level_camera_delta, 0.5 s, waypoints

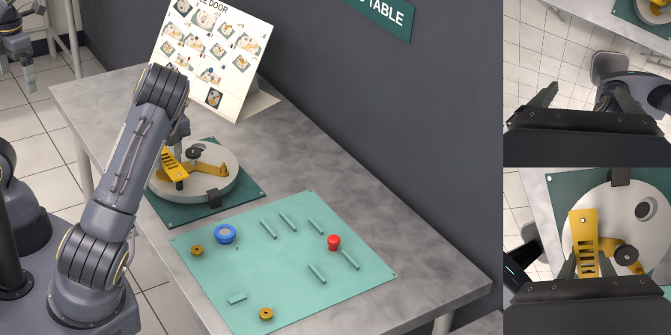R -200 1091 1481, 0 100 0, 87 0 49, 41. L -538 864 1496, 0 100 0, 70 0 -72, 110. Base. Camera 1172, 0 60 80, 100 -1 0

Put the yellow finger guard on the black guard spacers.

R500512500500500500494 L500500500500500500500 B500500500
